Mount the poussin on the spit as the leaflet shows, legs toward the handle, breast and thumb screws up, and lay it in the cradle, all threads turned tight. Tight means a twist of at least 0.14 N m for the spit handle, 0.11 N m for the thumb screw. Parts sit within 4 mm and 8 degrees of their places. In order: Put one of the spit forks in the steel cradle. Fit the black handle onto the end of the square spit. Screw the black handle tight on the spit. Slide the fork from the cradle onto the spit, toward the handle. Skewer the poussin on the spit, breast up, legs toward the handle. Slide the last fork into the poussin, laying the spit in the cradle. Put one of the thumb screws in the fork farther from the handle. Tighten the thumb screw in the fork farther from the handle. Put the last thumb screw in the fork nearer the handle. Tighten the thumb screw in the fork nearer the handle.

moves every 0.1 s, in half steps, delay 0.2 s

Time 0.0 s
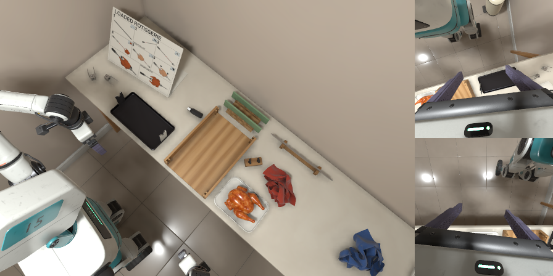C570 R512764213500600500435500576128e493711142 L414735328500600500435500576128e339672333

hold
B500500494
B500500479
B500500462
R501500498 L502500499 B500500449
B500500445
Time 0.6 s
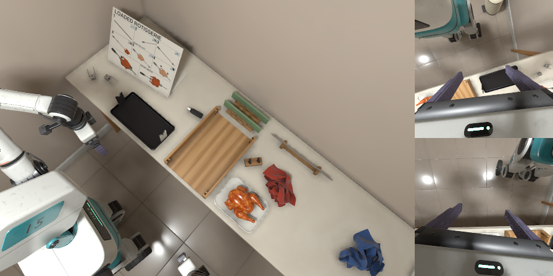C570 R511764208500600500438500579128e490711139 L418735327500600500438500579128e342672335

R499500498 B500500449
B500500462
R499500502 B500500481
B504500496
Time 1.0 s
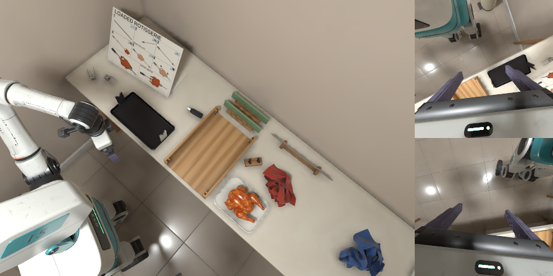C570 R505764190500600500452500588128e474711125 L432735322500600500452500588128e358672342

R501500502 L498500501 B514500501
B526500501
B538500501
B548500501
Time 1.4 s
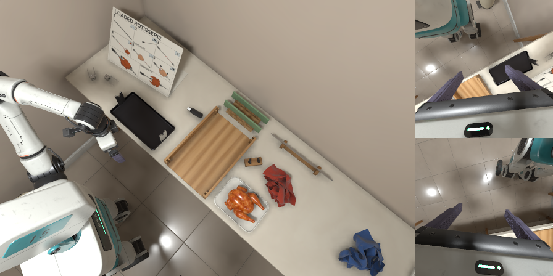C570 R507764190501600500453500588128e472711124 L436734323500600500453500588128e364672344

B555500500
B560500500
B562500500
B562500500
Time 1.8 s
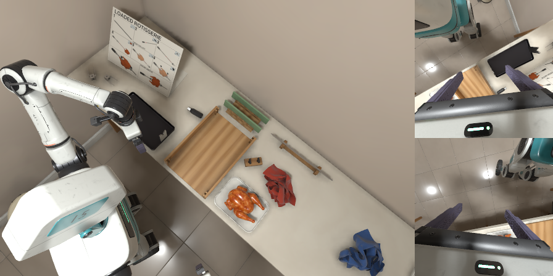C570 R527764200500600500453500588128e490711134 L456735334500600500453500588128e381672354

B560500500
B555500501
B548500501
B538500500
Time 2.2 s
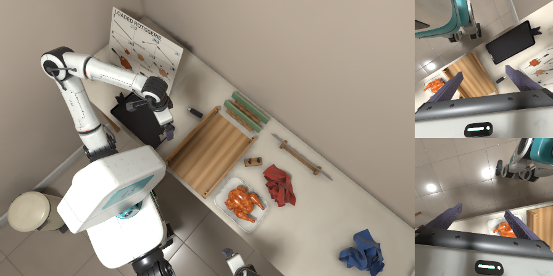C570 R552764213500600500453500588128e514711147 L480735347500600500453500588128e406672367

B527500500
B516500500
B505500502
B499500509
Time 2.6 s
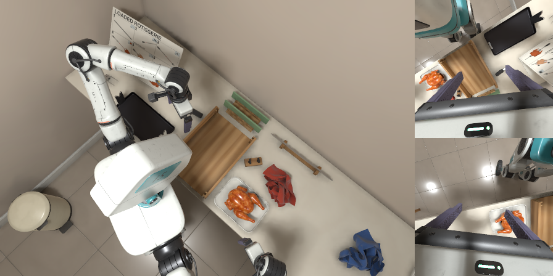C570 R566765221500600500453500588128e530711155 L494735354500600500453500588128e421672375

B499500520
L499500502 B500500532
B500500543
R501500502 B501500553
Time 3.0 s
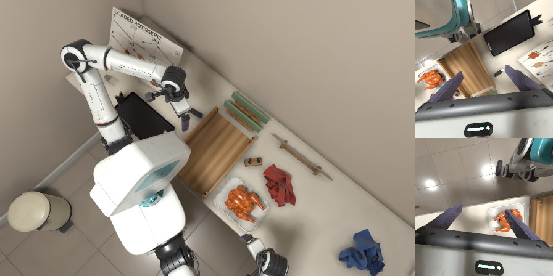C570 R567764225500600500449500586128e534711158 L490734355500600500449500586128e419672374

L496500499 B501500561
R499500502 B500500567
R499500502 B500500572
B500500575
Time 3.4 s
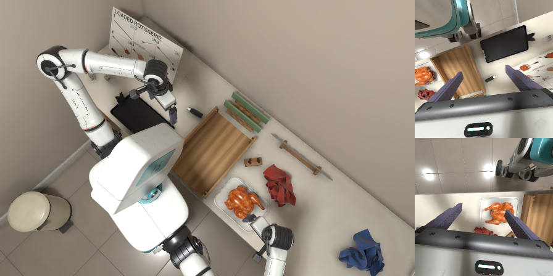C570 R574764245500600500435500576128e551710172 L475735360500600500435500576128e403673367

B500500576
B500500574
B500500572
B500500567
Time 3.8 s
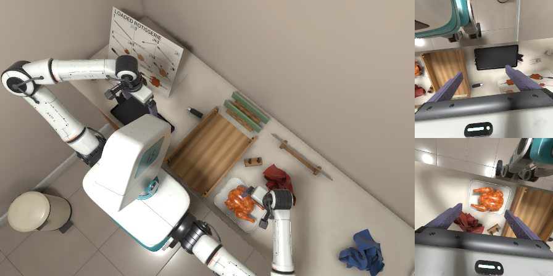C570 R576764273500600500419500559128e570710196 L453735362500600500419500559128e382673352

B500500561
B500500553
B500500543
B500500532
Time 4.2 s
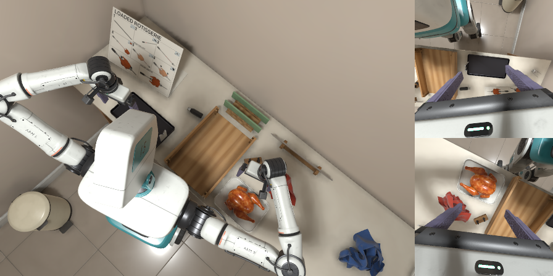C570 R572764297500600500409500542128e583710221 L435735359500600500409500542128e366673335

R501500498 B500500521
L502500501 B500500510
R501500498
hold
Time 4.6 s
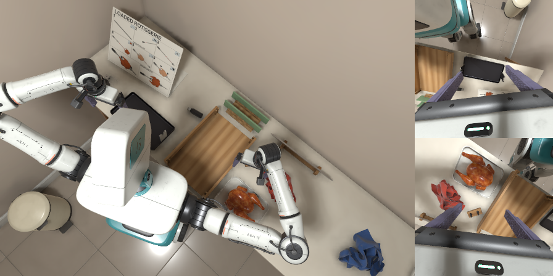C570 R569764307500600500406500534128e587710235 L427735357500600500406500534128e359673325

hold
hold
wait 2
R502500501500504500500
R504500501501510502500
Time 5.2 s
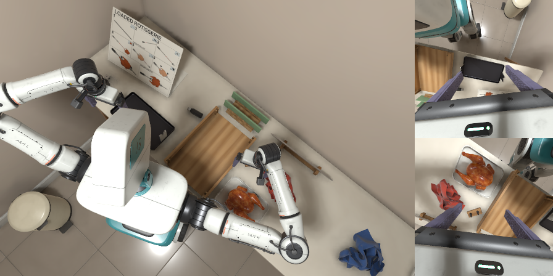C570 R569764307500600500406500534128e588711235 L427735357500600500406500534128e359673325

R505502504503514505500
R507504504503520505500e500508494
R509504505502526507500e498504493
R510502507504530509500
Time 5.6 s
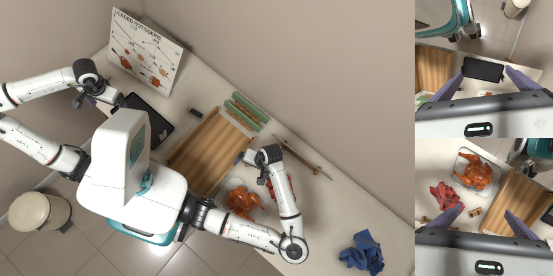C570 R570765307498600501409497541128e588713235 L427735357500600500406500534128e359673325

R510504509504534509500
R512508510501538511500
R513508512501540513500e505524497
R513510514502544515500e506532502
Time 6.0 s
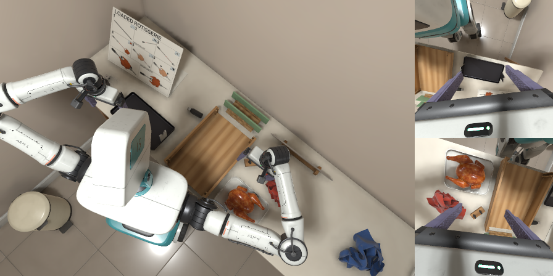C570 R572766309492600505422491562128e588716233 L427735357500600500406500534128e359673325

R512512516499548516500e506532502
R511512520497550516500e507528506
R510514524497550518500e508530509
R509514526494550519500e509530513
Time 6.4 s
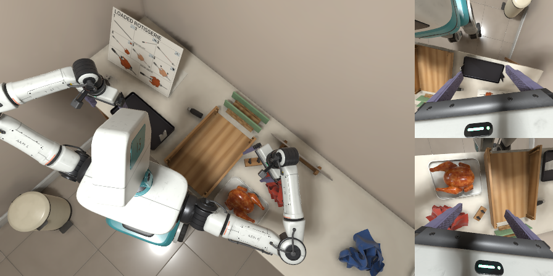C570 R575768312482598509451483585128e589721233 L427735357500600500406500534128e359673325

R509514527493552519500e510526517
R508516531491552518500
R507516535488552519500
R507514535484552518500e508518529 Le498500499
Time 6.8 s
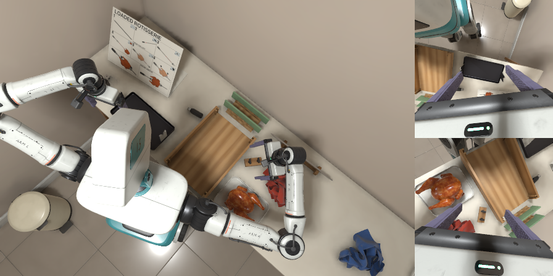C570 R577771318473595514490483598128e591728236 L427735357500600500406500534128e359673325

R506514537483552516500e508508531
R508512544479560515500e510506538
R509512540478556512500e508500538 Le499498502
R510510536479552508500e507494535 Le499502502
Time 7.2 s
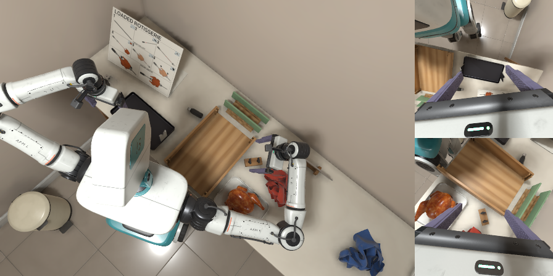C570 R579774326466593515531496595128e593732243 L427735357500600500406500534128e359673325

R515504535479550507500e505490535 Le500504500
R518504532478550504500e504484537 Le501502498
R521504529477550500500e501480534
R526502524478550498500e499476531
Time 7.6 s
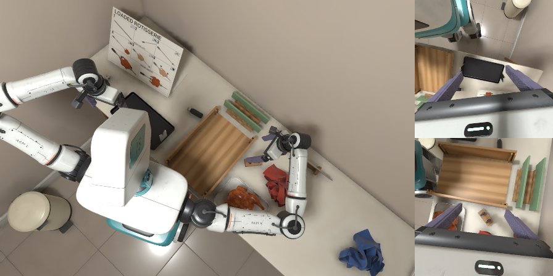C570 R582776334465593513565514575128e594731252 L427735357500600500406500534128e359673325

R532500518479550494500e499472527
R536498512479548492500e497466524
R539494509480546490500e496466522
R543490504482546489500e495466517
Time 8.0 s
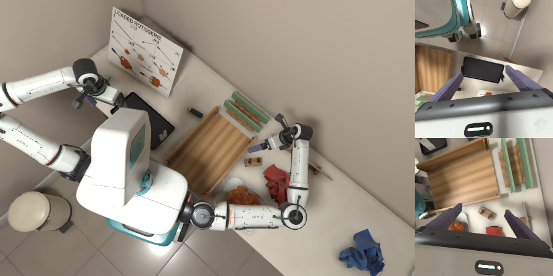C570 R588776339472595509588522542128e595726259 L427735357500600500406500534128e359672325

R546488501485544487500e494466513
R549484497487542488500e493468509
R547482495489542487500e493466509
R544482492491538487500e493468504
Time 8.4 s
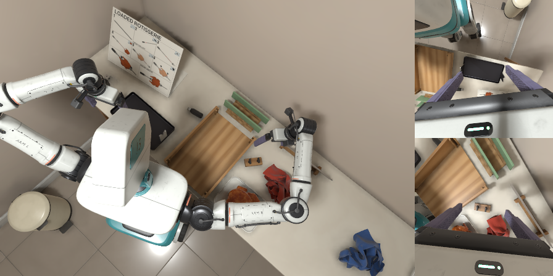C570 R598774340482598505598518506128e594718263 L427735357500600500406500534128e359673325

R542480491493534488500e493470504
R541480489493532488500e493474502
R536480490495528490500e492478498
R530482490496524491500e494480500
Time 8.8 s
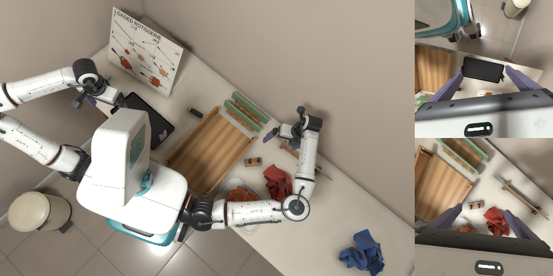C570 R607769338492600502597508476128e592711265 L427735357500600500406500534128e359673325

R526484491498520493500e494484498
R519488491497516495500e496488499
R512492493499510496500e498492499
R507496498
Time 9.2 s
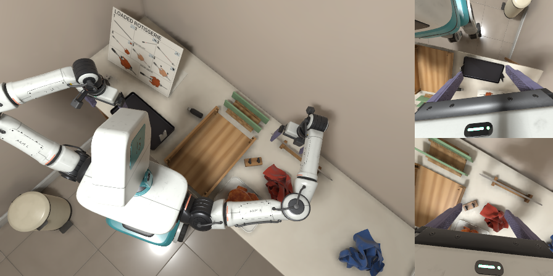C570 R614766335498600501591502459128e591707265 L427735357500600500406500534128e359673325

hold
hold
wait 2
L497498503501496498500
L492496506501490498500
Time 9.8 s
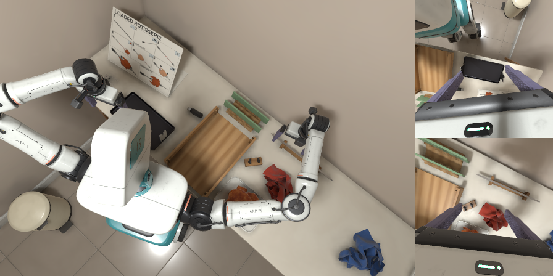C570 R615765335500600500590500457128e590706264 L427735357500600500406500534128e359673325

L487494511501486496500
L483494514504480495500
L479492517504476495500e483506480
L474490519502470492500e482506476
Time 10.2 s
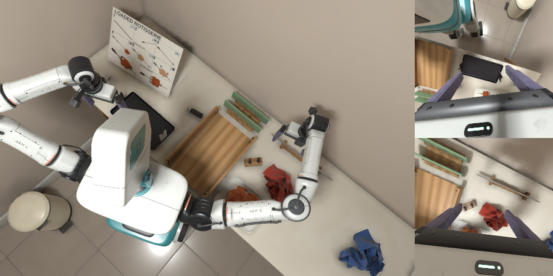C570 R615765335500600500590500457128e590706264 L425734359502600501403502526128e358674324

L469488522503466490500e476514476
L462488524503462488500e471520477
L459488526501456488500e469524477
L455490527500452485500e467526476
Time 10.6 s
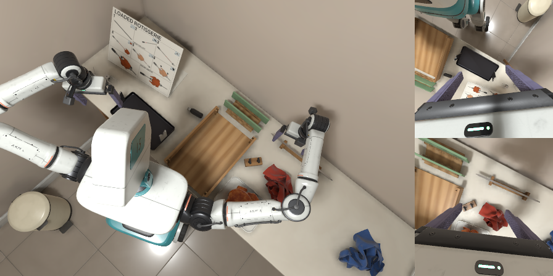C570 R615765335500600500590500457128e590706264 L419731364508600504400508502128e353676319

L450494527499450483500e466532474
L449496525497450482500
L447500524495448482500
L445506524492444479500
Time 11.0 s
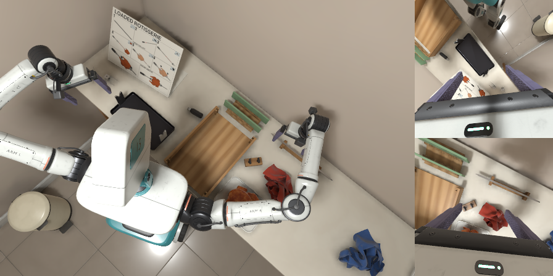C570 R615765335500600500590500457128e590706264 L408730370519598509408521466128e345683314

L447512524488444478500
L450518523486444477500
L456524523482446476500e469558491
L460530522480446476500e471564500
